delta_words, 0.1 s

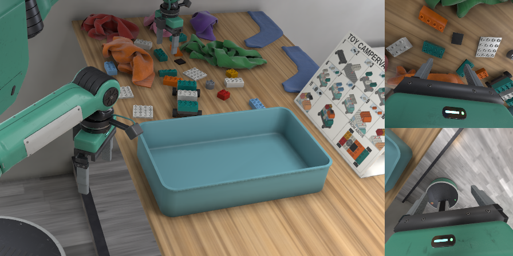R -129 798 949, 0 100 0, -28 0 -96, 110. L 2 949 1862, 0 100 -2, 61 -1 -79, 80. Base. Camera 1025, 6 57 82, 99 -10 0

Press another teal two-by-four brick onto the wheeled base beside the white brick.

R right 0 L left 15 down 20 away 41 cw 11 B500500500
